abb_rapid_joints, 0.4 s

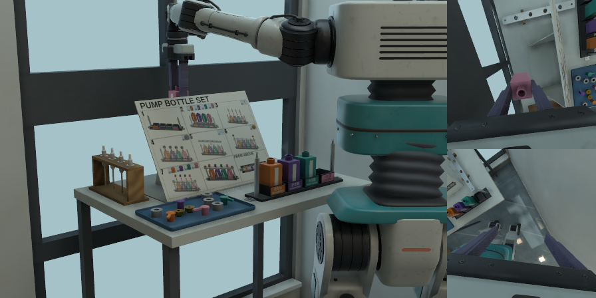R joints 149 47 -110 115 -45 98 -117, 315 -199 421, 0 0 -100, 0 -100 0, 128. L joints 110 54 -114 46 -76 92 -67, 529 554 252, 0 0 -100, -83 -55 0, 47. Torso joints 390. Base. Camera -1287 416 465, 98 0 -21, 0 -100 0
T_ROB_R: MoveAbsJ [149.2,47.3,-110.0,114.5,-44.7,98.0,-116.6], vmax, fine, tool0;
T_ROB_R: g_MoveTo 128.0;
T_ROB_L: MoveAbsJ [109.9,54.2,-114.2,46.1,-76.2,92.4,-66.6], vmax, fine, tool0;
T_ROB_L: g_MoveTo 47.2;
Set_torso [390.2];
Set_base [0.0,0.0,0.0];

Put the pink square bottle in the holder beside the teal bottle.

T_ROB_L: MoveAbsJ [120.3,52.2,-112.1,50.3,-77.4,103.7,-51.7], vmax, fine, tool0;
T_ROB_L: g_MoveTo 37.2;
Set_base [-0.1,0.1,0.0];
